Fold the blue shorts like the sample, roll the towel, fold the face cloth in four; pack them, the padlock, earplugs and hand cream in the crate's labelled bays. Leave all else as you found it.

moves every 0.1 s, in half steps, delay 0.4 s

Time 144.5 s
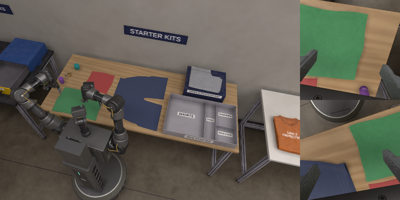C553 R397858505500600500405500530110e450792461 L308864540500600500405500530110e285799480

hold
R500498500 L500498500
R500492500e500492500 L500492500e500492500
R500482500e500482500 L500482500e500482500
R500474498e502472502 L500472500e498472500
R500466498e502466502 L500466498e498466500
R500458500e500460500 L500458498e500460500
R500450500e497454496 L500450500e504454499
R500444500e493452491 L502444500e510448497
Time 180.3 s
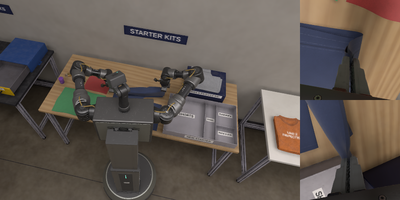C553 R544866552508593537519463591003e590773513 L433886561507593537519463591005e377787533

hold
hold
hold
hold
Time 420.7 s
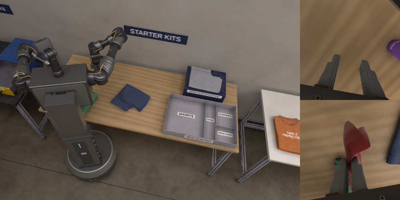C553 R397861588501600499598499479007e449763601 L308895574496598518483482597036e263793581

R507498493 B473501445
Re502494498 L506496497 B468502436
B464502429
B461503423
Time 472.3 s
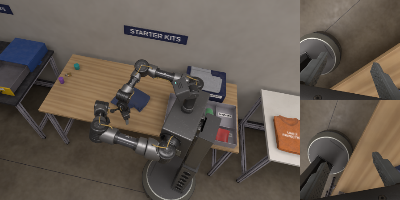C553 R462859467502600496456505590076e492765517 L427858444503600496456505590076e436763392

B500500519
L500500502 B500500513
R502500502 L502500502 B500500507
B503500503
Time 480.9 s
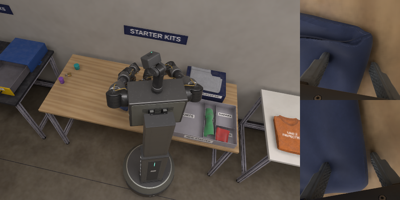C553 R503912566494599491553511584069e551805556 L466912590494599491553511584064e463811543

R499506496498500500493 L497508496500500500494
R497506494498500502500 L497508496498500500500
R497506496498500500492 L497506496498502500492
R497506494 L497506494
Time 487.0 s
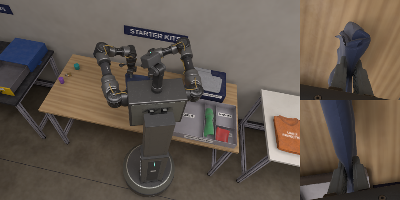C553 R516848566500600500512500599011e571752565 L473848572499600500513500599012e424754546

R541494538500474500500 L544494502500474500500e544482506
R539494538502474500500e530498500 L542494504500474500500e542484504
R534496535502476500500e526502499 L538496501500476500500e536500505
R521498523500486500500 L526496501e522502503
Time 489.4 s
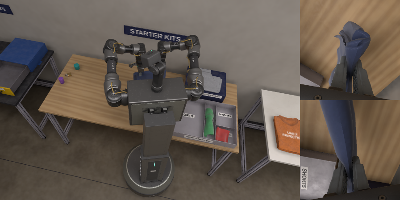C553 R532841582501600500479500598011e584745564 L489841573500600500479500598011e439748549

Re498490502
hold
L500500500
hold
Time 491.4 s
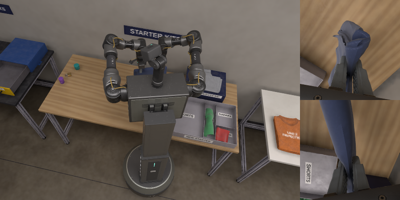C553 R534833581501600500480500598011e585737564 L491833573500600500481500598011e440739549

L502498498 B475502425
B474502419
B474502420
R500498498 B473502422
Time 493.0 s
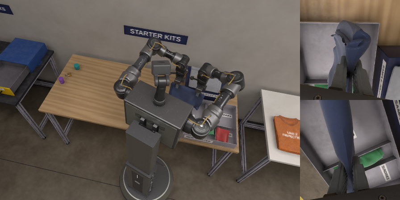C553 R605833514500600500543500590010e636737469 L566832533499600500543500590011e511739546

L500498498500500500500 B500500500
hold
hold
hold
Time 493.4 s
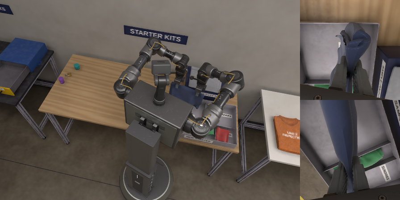C553 R605833515501600500543500590010e636737469 L565833534499600500543500590011e511739546

hold
hold
hold
hold
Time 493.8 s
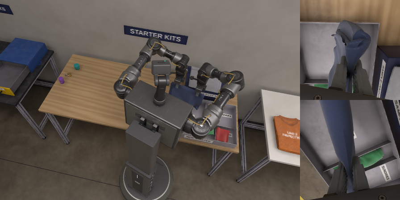C553 R605833515501600500543500590010e636737469 L566833534500600500543500590011e511740546

hold
hold
hold
hold
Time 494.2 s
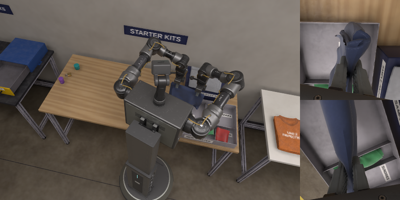C553 R605833515501600500543500590010e636737469 L566833534500600500543500590011e511740546

hold
hold
hold
hold
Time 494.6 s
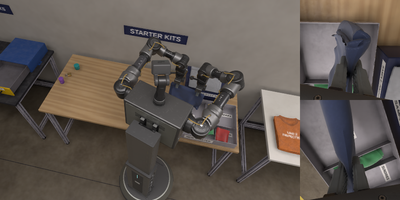C553 R605833515501600500543500590010e636737469 L566833534500600500543500590011e511740546

R510498513500496500500 L511500510500494500500
R523498527500492500500 L521502521502490500500
R529500536500490500500 L529506528502488500500
R529502536502492500500 L531508528502488498500
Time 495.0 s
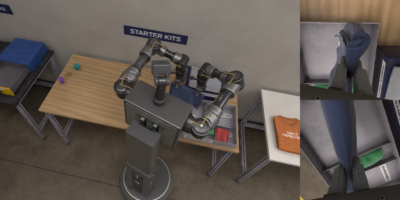C553 R605833515501600500543500590010e636737469 L566833534500600500543500590011e511740546

R529504538502492500500 L529510528500488498500
R527504538502490500500 L526512530502488498500
R525508538502490498500 L524516529502488500500
R525512540502490498500 L522520529502488500500
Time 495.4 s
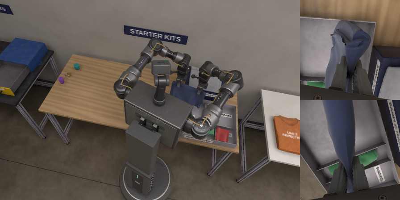C553 R610833521500600500537500593010e634738471 L571834539500600501535499594011e515741544

R525516540502490500500 L520524531502490498500
R525520542502490500500 L520528533502494498500
R520526543502492500500 L516532532502496498500
R518530543502494498500 L514536528502496500500
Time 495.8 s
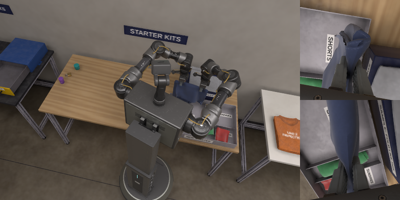C553 R615835528501600501532499595010e632739473 L575837544500600501528499596011e518744543

R519532541502496498500 L509538521502496500500
R515536538502496500500 L506536515502496500500
R512538530502496500500 L503534506502496498500
R510538519502496498500 L502530498502496498500
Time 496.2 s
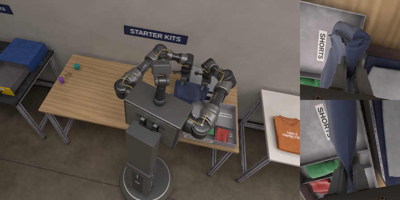C553 R620839537500600501525499597010e626744478 L579843551501600502524498597011e522749540

R505534507504496499500 L498526486
R501530492 L495522475504498501500
R499526478504498501500 L491520464
R495524465 L491518458504500499500e495500507
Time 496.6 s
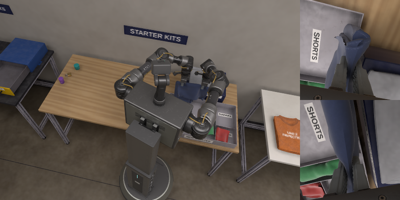C553 R623847544500600502523498597010e618752483 L581850553501600503521497598011e525756539

R490522456504500499500 L489516458504500499500
R488520452504500499500 L489516458506500499500
R490522454506500499500 L489520462508500499500
R491524458510500499500 L493524465510500497500
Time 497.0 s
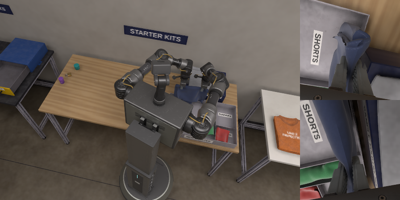C553 R623854541501600505521495598010e622756481 L579856547501600506521494598011e524759539

R491528462512500498500 L494526471510500497500
R493530465512500498500 L494526473512500498500
R492532469514500498500e538528469 L493528475512498498500
R493528475514500498500e537536467 L495526477512498498500
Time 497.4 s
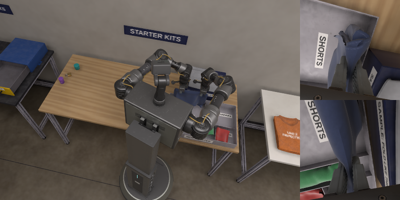C553 R621859532502600510521490597010e632756475 L578860539502599511521489597011e524761540

R496518483 L496518485
hold
hold
R498500502500498498500
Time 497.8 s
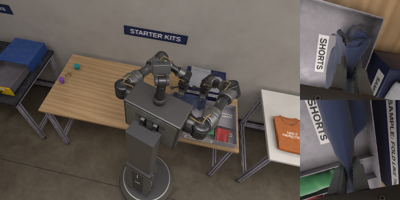C553 R619866525504598519521481596010e640761468 L577866534504598519520480596011e526765538

hold
hold
R500498498502500500500
hold
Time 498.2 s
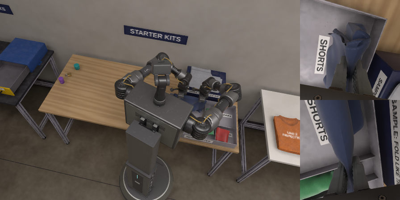C553 R619866525504598520521480596010e641763467 L576867534504598520520479596011e526765537

hold
hold
hold
hold
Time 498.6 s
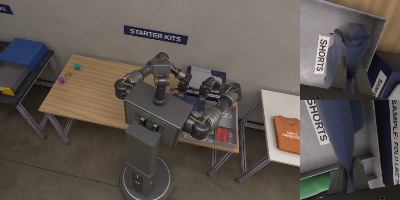C553 R619866525504598521520479596010e641762467 L576867534504598520520479596011e526765537

hold
hold
hold
hold
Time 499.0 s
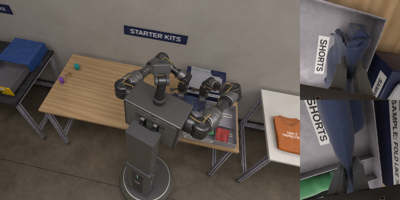C553 R619866525504598521520479596010e641762467 L576867534504598520520479596011e526765537

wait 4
R500512500506500499500 L500510500508500497500
R500524500512500498500 L500522500515500496500
R500530498517500496500 L498530498517500496500
R501526496519500496500 L499528496517500496500
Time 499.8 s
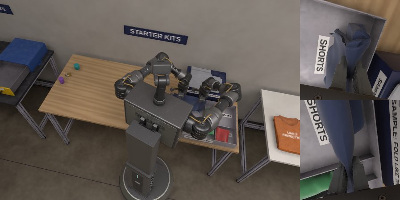C553 R619866525504598521520479596010e641762467 L576866534504598520520479596011e526765537

R497524490519498496500 L499526490517500496500
R496522483517498496500 L496522483517500496500
R495520477513500496500 L493520477514500498500e508534485
R494518471510500497500 L494518471510500497500e506538485
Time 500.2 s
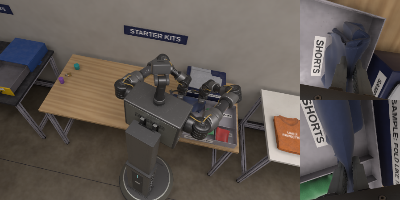C553 R619870525506596527520473594010e643766465 L576870534506596527520472594011e528768536

R491518464508500497500 L491518464508500499500e511530481
R491516460508500499500 L491514460508500499500e517518476
R492516457508500499500e521528464 L490514456508500499500
R490516456506500499500e522538459 L492514457506500499500
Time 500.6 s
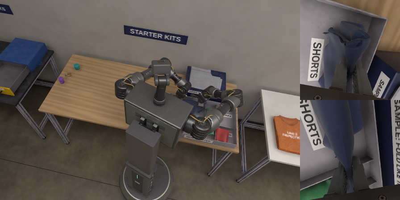C553 R618876521508592538519461590010e647772460 L576876530508592538519461590011e531776531

R490516456504500499500 L492518457504500499500
R491516460504500499500 L491518460504500499500
R491518462 L489518462
R493518465 L491516464
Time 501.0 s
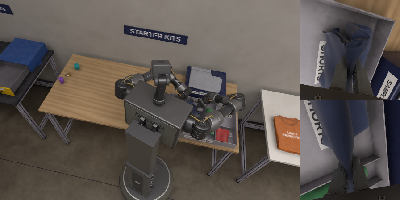C553 R617879514509590542518457588010e650775455 L574878523509590542519457588011e533779527

R495510477 L495510477502498500500
hold
R500500500
L498500502
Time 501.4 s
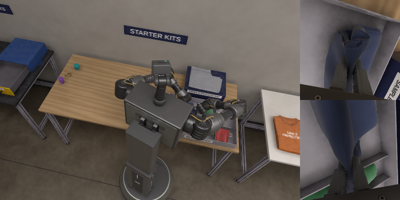C553 R615883505510589544518454587010e653781448 L572883514510589544519455587011e537785521

hold
hold
hold
R498498500502500500500
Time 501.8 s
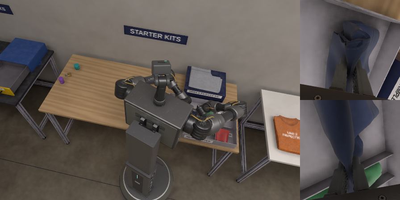C553 R615884503510589544518455587010e654782448 L572884512509589545518454587011e537786520

R498498502 L498500500
hold
hold
hold
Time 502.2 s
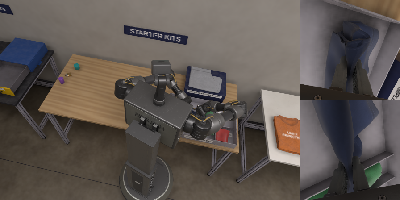C553 R615884503510589544518455587010e654782447 L572884512509589545518454587011e537786520

R497510490 L497510490
R495524477 L495524479500500500500
R494532469498500500500 L494532471
R494532471 L496530471498500500500
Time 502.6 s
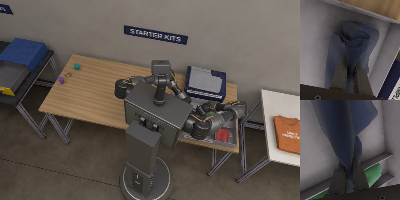C553 R614884503509589545518454587010e654782447 L572884512509589545518454587011e537786520

R496530473 L494530473
R494530473498500500500 L493530475
R494530473 L494532473498500500500e490540485
R494532471496500501500 L494532471496500499500
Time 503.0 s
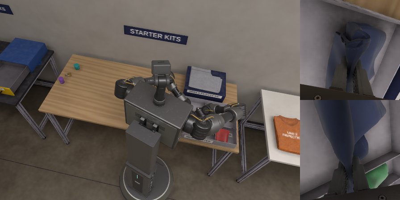C553 R613889499509589544518455587010e654785446 L571889508509589544518455587011e538789517

R494532471 L492532473496500501500
R494530471496500501500 L494530473496500501500e490534487
R494530471496498501500 L494530473496500501500e483540490
R494530473494498501500 L494530473496500499500e483538488
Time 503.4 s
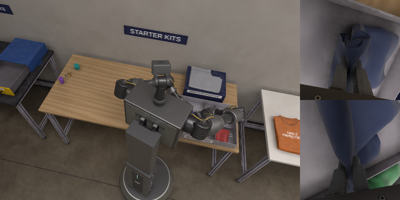C553 R612895493509590543518456588010e653790444 L570895502509590542519457588011e537795514

R492532473 L494532473496500499500e483536488
R493528475496500499500 L494530473496500499500e482536487
R494518481 L494518483e487524492
R499506494 L497506492498500500500e494508497
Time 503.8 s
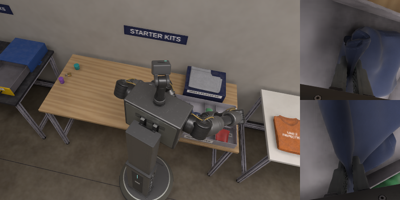C553 R611902487508592539518460590010e652795441 L568902496508592539519460590011e534805510

Le498502502
L500500500
hold
hold
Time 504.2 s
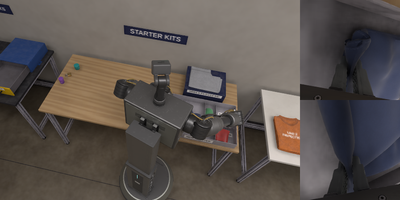C553 R610906483508592537518462591010e651798440 L568906492508592537519462590011e531810508

R499500494496502501530 L499500494498500502529
R498498488494502503500e503502492 L498500488494500501500
R496498483492500503500e504506486 L496500483494500501500
R496500481492500503500e504508484 L496500485494500503500
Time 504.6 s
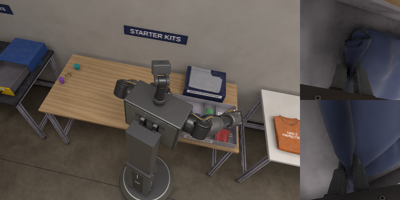C553 R610906483508593537518462591010e651798440 L568906492508593537519463591011e531810509

Re501504492 L498500488
R499498496 L499498494496498501500
R497494494494500501500 L497494492494498501500
R496492485488500502500 L496492487490500501500
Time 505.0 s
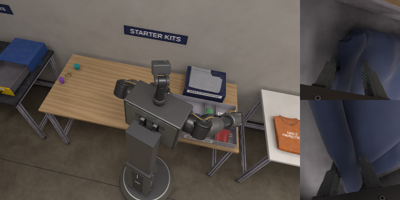C553 R610906480506594532520467592040e652798438 L567907489507594533520467592040e531810509

R494488483486500502500 L494490483486500502500
R494488481486500502500 L494488481485500504500
R494488481486500502500 L497486479485500504500
R496486481485500504500 L496484481486500502500
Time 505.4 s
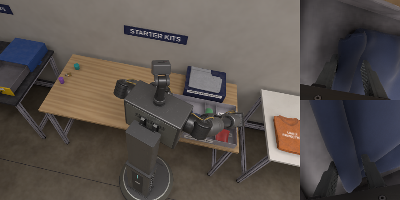C553 R609905478505596528520472594040e652797439 L567906487506596528520471594040e530810510

R498470486485500504500 L498470488486500502500
R499454492486500502500 L499454494486500502500
R498444498486500502500 L499444494485500504500e506458533
R498442500486502502530 L498444500485502504530e511442536
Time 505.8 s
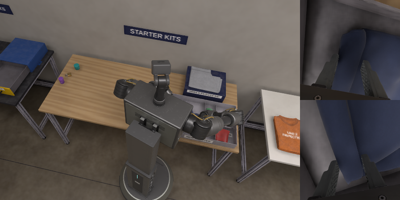C553 R608903474503598518521481596040e652795442 L566903483504598518520481596040e529809513

R499442520488508502500 L493446519490506503500e508428545
R498446544492514501500 L488450543494510503500e495430554
R496448558494518501500 L484452556496514501500e480440556
R496446562496520501500 L482452560496516501500e479436554
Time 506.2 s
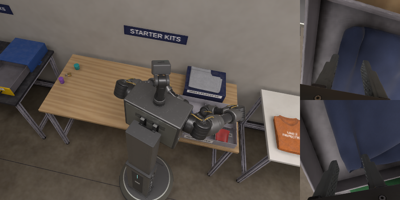C553 R608893473501600509521491597044e653787446 L565893482502600508521491597040e529801520

R498444562496520501500 L482450560496516501500e477432551
R498446558496520501500 L484452556496514503500e474440547
R498446558498520502500 L487450555496514501500e468446544
R498448558496520501500 L484452556496514501500
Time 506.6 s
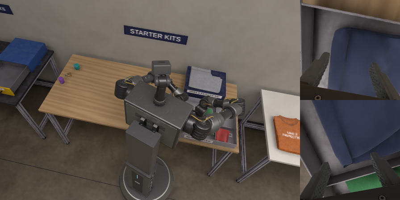C553 R608883482501600504531496595070e651781452 L563884491501600505528495596070e528791528

R496446560496520501500 L484452558498516502500
R496450558496518499500 L485456554498514502500
R497466536498512500500 L489470535498508502500
L496488514
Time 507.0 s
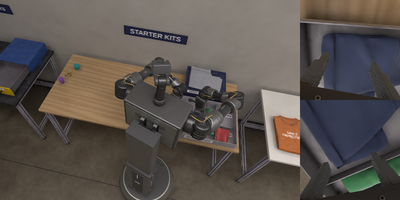C553 R607870495500600501546499589070e647771461 L559872504500600502539498592070e520776540

R502500498
L503500496500500500500
L500500498
hold
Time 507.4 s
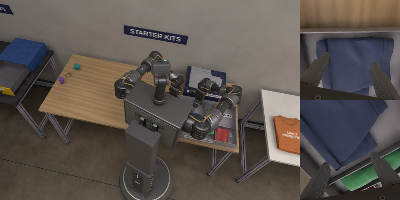C553 R606863504500600499553501584070e643766465 L557866511500600500545500589070e515770545

hold
R498500502 L497500504
L500500502
hold
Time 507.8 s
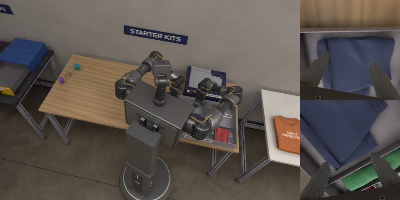C553 R607864503500600500553501585070e643766465 L557866511500600500545500589070e515770545

hold
hold
R498500500
B500500501
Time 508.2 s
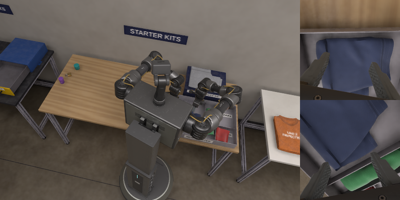C553 R607864504500600500553501585070e643766465 L557866512500600500545500589070e515770545

B501500505
B501500511
B502500518
B502500524
